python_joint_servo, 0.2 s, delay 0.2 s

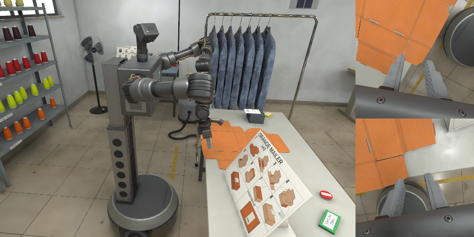R joints 110 32 -126 130 -60 -17 -2, 461 -233 121, 26 2 -97, 7 -100 0, 33. L joints 113 15 -110 123 -69 3 -60, 451 108 187, 15 -1 -99, -96 -25 -14, 33. Torso joints 733. Base. Camera 377 -1264 795, -8 89 -45, 99 10 2
right.servo_j([1.920, 0.561, -2.192, 2.266, -1.046, -0.292, -0.035])
right.gripper.move(0.033)
left.servo_j([1.967, 0.261, -1.914, 2.144, -1.203, 0.051, -1.040])
left.gripper.move(0.033)
torso.move(0.733)
base.move(0.000, 0.000, 0.000)

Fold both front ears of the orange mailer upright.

right.servo_j([1.860, 0.547, -2.204, 2.209, -1.025, -0.334, -0.078])
right.gripper.move(0.011)
left.servo_j([1.847, 0.404, -2.004, 2.242, -1.195, -0.199, -0.371])
left.gripper.move(0.011)
